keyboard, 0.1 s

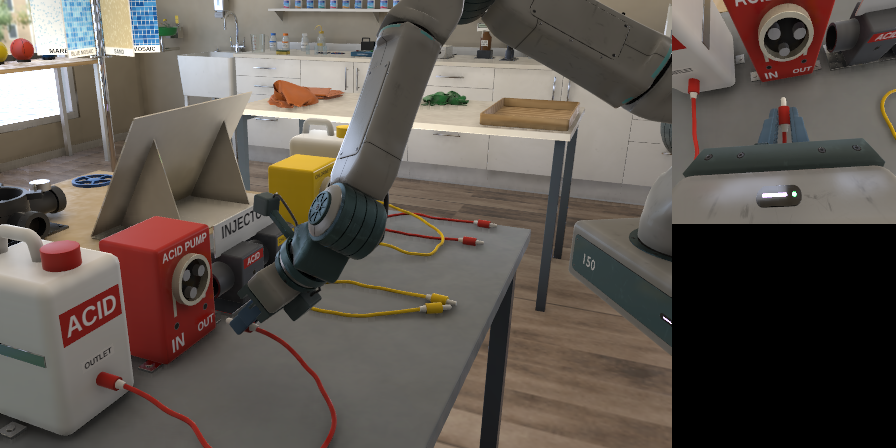R -118 394 744, -58 73 35, 51 -1 86, 16. Base. Camera 472, 0 33 94, 100 0 0

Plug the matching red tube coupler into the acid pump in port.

> a10 f5 w1 q1 x16
